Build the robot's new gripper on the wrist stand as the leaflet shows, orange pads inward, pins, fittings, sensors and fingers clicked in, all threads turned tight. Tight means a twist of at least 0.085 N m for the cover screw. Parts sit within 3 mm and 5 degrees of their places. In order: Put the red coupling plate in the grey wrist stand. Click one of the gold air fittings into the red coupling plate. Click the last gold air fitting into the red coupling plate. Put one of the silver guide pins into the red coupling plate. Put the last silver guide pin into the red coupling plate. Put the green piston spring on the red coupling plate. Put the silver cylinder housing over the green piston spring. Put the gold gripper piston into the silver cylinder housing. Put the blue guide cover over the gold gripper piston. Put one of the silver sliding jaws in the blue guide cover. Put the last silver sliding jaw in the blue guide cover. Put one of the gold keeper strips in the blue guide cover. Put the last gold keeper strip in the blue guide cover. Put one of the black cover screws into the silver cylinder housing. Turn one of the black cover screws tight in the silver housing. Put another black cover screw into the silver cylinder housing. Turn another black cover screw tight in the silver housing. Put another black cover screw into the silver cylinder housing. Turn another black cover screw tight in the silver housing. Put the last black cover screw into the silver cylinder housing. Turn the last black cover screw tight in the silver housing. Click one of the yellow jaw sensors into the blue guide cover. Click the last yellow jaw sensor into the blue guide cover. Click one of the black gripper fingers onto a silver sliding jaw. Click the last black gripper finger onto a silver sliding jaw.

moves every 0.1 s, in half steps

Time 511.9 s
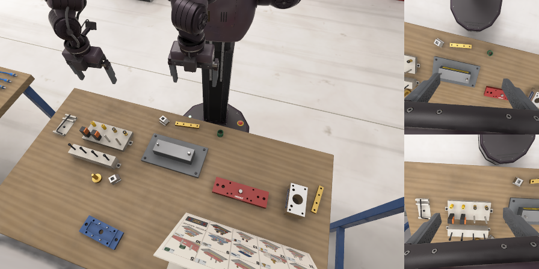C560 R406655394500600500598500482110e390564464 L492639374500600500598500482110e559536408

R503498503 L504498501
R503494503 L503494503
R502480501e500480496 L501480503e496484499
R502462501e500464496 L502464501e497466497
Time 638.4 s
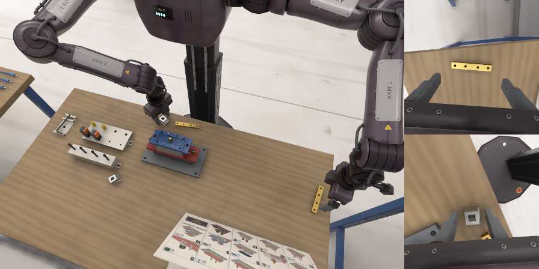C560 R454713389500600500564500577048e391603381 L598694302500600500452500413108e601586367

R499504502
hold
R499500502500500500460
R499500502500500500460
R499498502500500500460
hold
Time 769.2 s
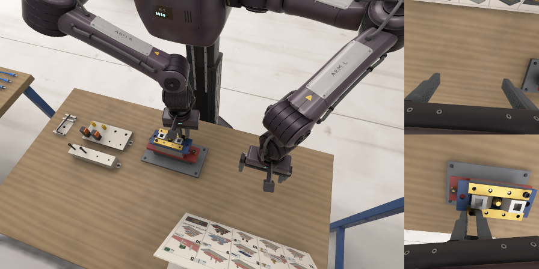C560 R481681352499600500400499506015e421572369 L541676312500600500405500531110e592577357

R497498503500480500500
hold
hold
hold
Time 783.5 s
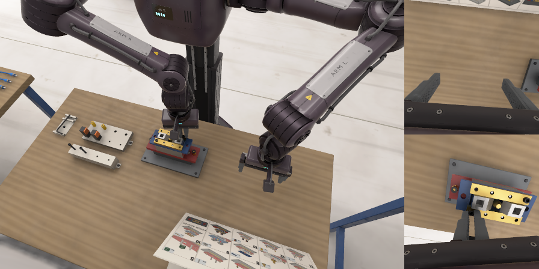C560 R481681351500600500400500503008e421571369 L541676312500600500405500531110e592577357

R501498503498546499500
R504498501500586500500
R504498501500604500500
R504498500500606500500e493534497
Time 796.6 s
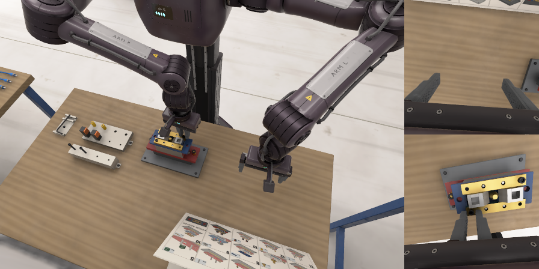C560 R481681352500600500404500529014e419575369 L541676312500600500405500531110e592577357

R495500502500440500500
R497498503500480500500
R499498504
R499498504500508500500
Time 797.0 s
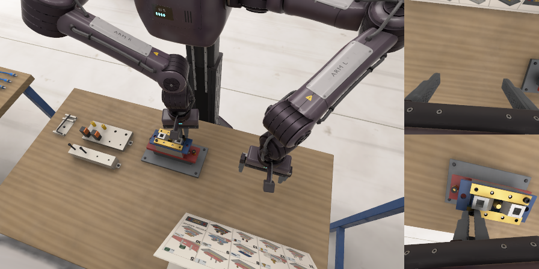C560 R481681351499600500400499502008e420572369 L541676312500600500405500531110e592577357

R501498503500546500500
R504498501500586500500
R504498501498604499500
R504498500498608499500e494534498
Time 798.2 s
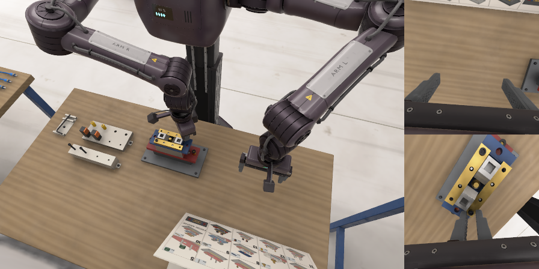C560 R482681351500600500455500590014e417583368 L541676312500600500405500531110e592577357

R495498507501396498500e513460501
R494498509500392500500e513468501
R493498506500394500500e510468502
R494500504500402500486e512470503
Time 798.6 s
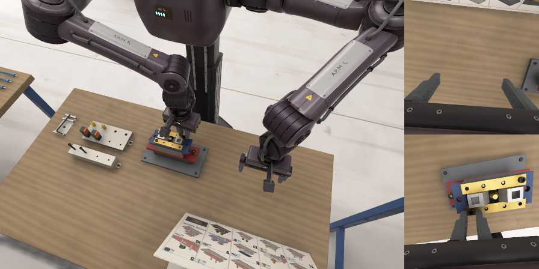C560 R481681351500600500404500529014e419575369 L541676312500600500405500531110e592577357

R495498502500438500500
hold
hold
R499498504
R499498504500500500500
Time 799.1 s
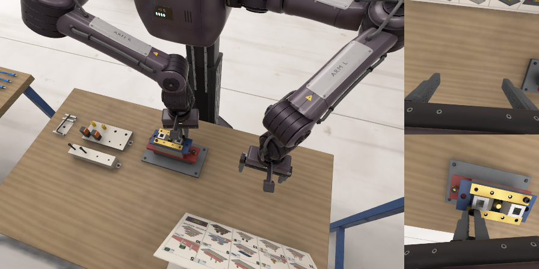C560 R481681351500600500400500502009e420572369 L541676312500600500405500531110e592577357

hold
hold
R501498503500546500500
R504498501500592500500
R504498501500606500500e493532497
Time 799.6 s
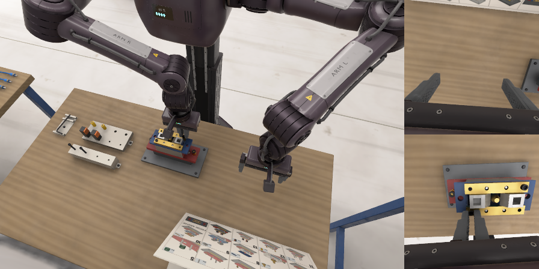C560 R481681351500600500404500526009e419576369 L541676312500600500405500531110e592577357

R504498500498606499500
R503498499498606499500
R503498499500600500510
R500498500500562500506
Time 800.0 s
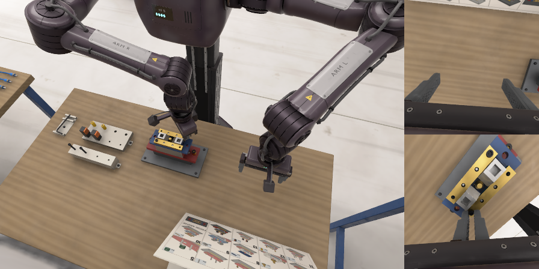C560 R482681350499600500461500592009e417584368 L541676312500600500405500531110e592577357

hold
R499498504
hold
hold
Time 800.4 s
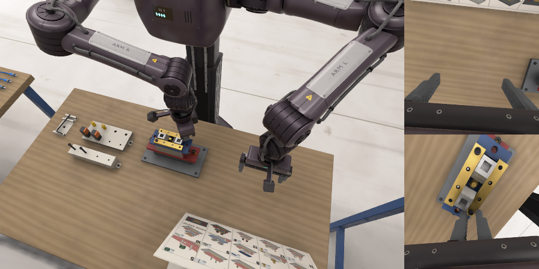C560 R482681350499600500469500595015e417584368 L541676312500600500405500531110e592577357

R499500504501494498500
R498500506500456500500
R495498507500412500500e509468499
R495498507500396500500e511462500
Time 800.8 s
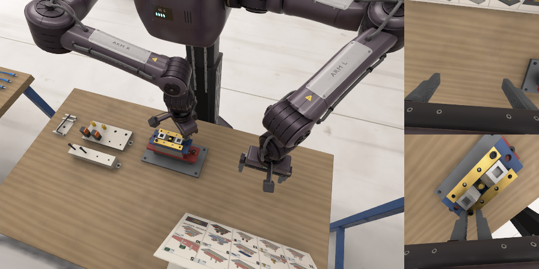C560 R482681351500600500439500579015e417581368 L541676312500600500405500531110e592577357

R495498507500394500500e513466501
R493498506500392500500e512464503
R492498503500400500485
R496500505501438498500
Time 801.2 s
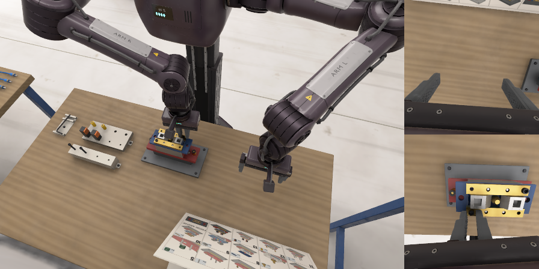C560 R481681351499600500401499511015e420573369 L541676312500600500405500531110e592577357

R499498504
hold
hold
hold
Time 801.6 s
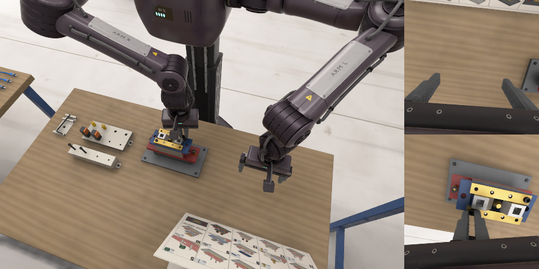C560 R481681352500600500400500502009e419572369 L541676312500600500405500531110e592577357

R499498502499508502500
R501498503499546502500
R504498501498586499500
R504498500498604499500
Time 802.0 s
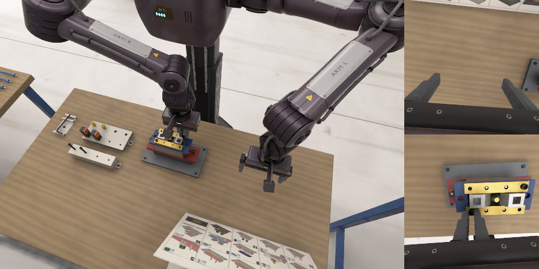C560 R481681351500600500407500536009e418576369 L541676312500600500405500531110e592577357

R503498499500606500500e493532497
R503498499500606500500
R501498498498600499510e496520500
R500498500498560499506 Le497504497
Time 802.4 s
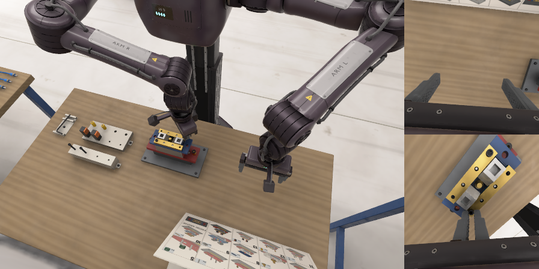C560 R482681351500600500453500589009e417582368 L541676312500600500405500531110e592578357

R497498503500520500500
R499500504
hold
hold
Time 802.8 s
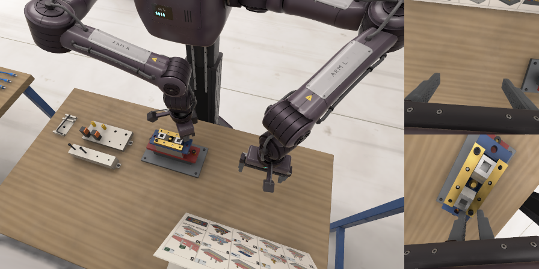C560 R482681350500600500470500595019e417582368 L541676312500600500405500531110e592577357

hold
hold
R499498504500492500500
R496498505500454500500
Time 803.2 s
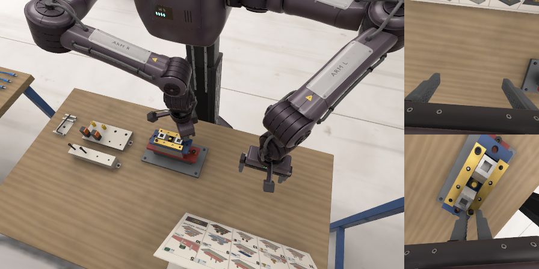C560 R482681350500600500469500595015e417582368 L541676312500600500405500531110e592577357

R495498507500414500500
R497498507500396500500
R494498509500392500500
R494498504500392500500e514462503
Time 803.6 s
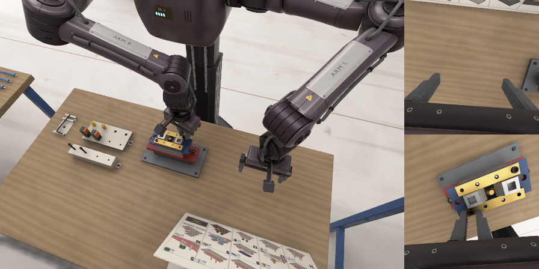C560 R481681351500600500412500548015e419576369 L541676312500600500405500531110e592577357

R492498503500402500485
R494498504500440500500
hold
hold
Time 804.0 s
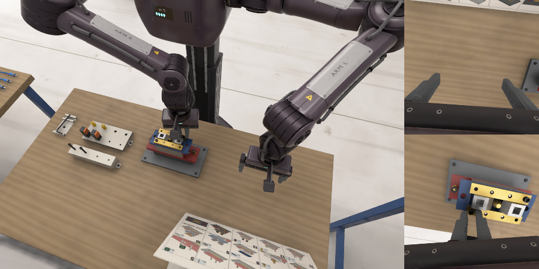C560 R481681352500600500400500503009e421571369 L541676312500600500405500531110e592577357

R499500502500500500500
hold
R499500502500508500500
R501500503500546500500
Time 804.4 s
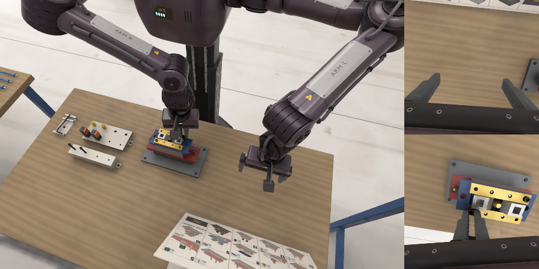C560 R481681352499600500400499503009e421571369 L541675312500600500405500531110e592577357

R504500501498586499500
R504500500498604499500e491532496
R503500499501608498500
R503498499500608500500
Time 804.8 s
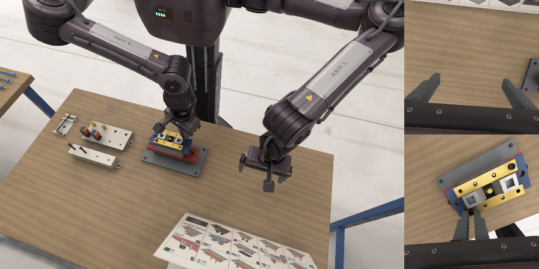C560 R482681351500600500429500571009e418578368 L541676312500600500405500531110e592577357

R501498498498598499510
R500498500498560499506
R497498503500520500500
hold
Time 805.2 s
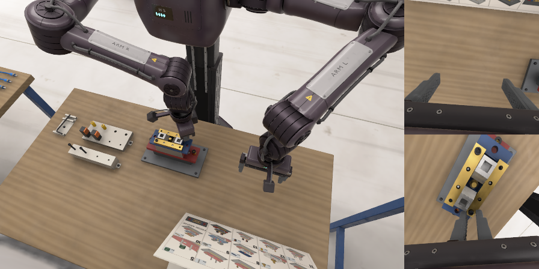C560 R482681350500600500470500595015e417583368 L541676312500600500405500531110e592577357

R499500504500492500500
R499500504500454500500e509482499
R498498506500414500500
R497498507500396500500
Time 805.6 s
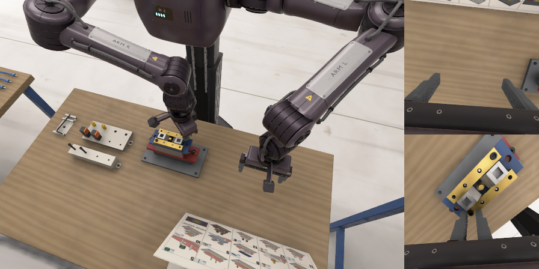C560 R482681351500600500439500580015e418579368 L541676312500600500405500531110e592578357

R494498509500392500500e514464501
R493498506500394500500e512462503
R492498503500402500485e514466503
R494500504500438500500
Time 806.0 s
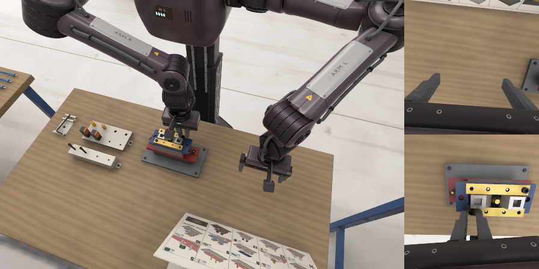C560 R481681352500600500401500512015e420572369 L541676312500600500405500531110e592577357

hold
hold
R499498502
R499498502500500500500
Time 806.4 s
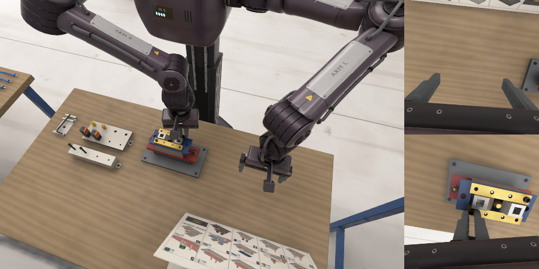C560 R481681352500600500400500502009e421571369 L541676312500600500405500531110e592577357

R499498502500508500500
R502498501500546500500
R504498501500586500500
R504498500498604499500
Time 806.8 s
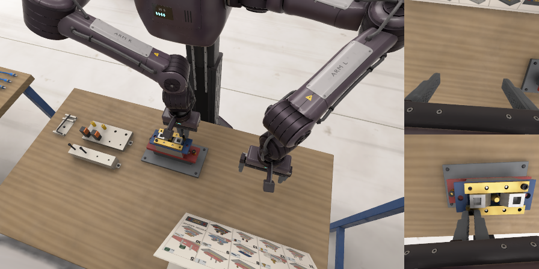C560 R481681352500600500407499536009e419575369 L541676312500600500405500531110e592577357

R503498499498606499500e488534497
R501498498498606499500
R501498498500600500510
R498498499500562500506
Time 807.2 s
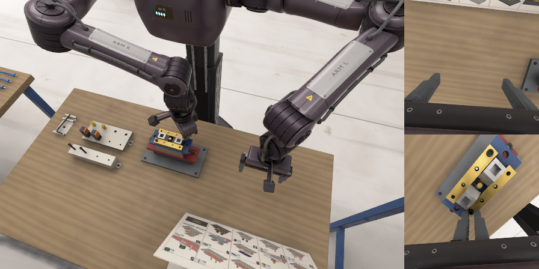C560 R482681350500600500461500592009e417582368 L541676312500600500405500531110e592577357

hold
R497498503500502500500
hold
hold
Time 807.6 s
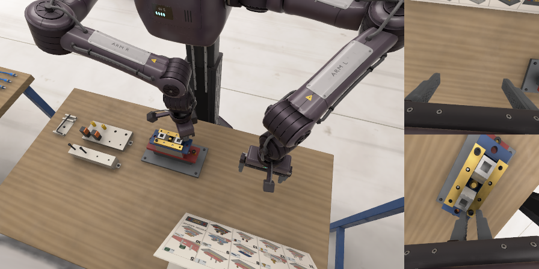C560 R482681350500600501470499595015e416583368 L541676312500600500405500531110e592577357

R500498504500492500500
R500498506500454500500e509480499
R497498507500414500500
R495498507500396500500
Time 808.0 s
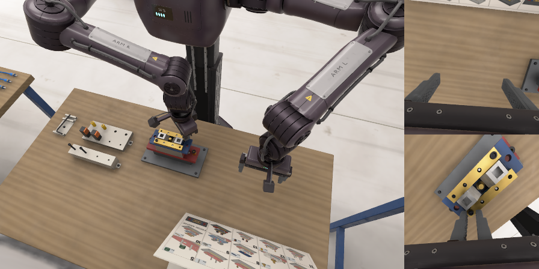C560 R482681351500600500439499580015e418580368 L541676312500600500405500531110e592577357

R494500509500392500500
R493500506498392499500e512464503
R492498503500400500485e514464503
R495498502500440500500
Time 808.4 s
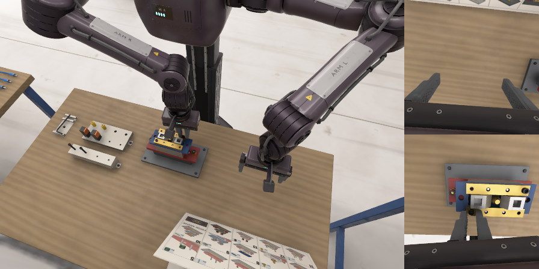C560 R481681352500600500401500511015e420572369 L541676312500600500405500531110e592577357

R497498503500480500500
hold
hold
hold
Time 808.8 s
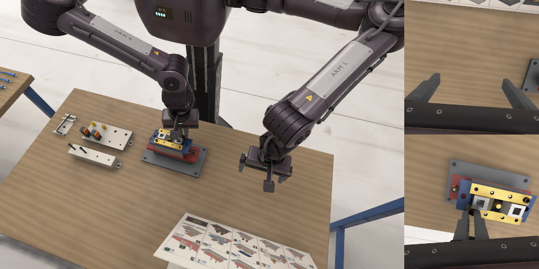C560 R481681352500600500400500502008e421571369 L541676312500600500405500531110e592577357

R501498503500546500500
R504498501500592500500e491528496
R504498500498606499500
R503498499498606499500
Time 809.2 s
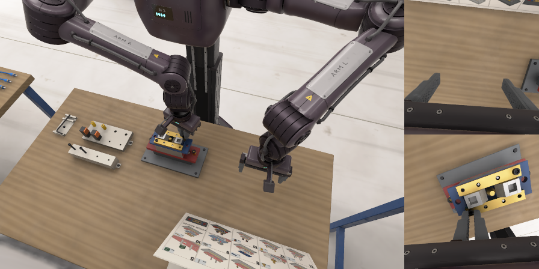C560 R482681351500600500422500563008e419576369 L541676312500600500405500531110e592577357

R503498499498608499500
R501498498500600500510
R500498500500560500506
R499498504500520500500
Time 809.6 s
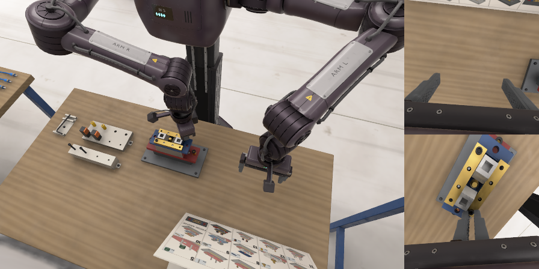C560 R482681350500600500469500595008e417583368 L541676312500600500405500531110e592577357

R499498504
Re503496499
hold
R499498504500492500500
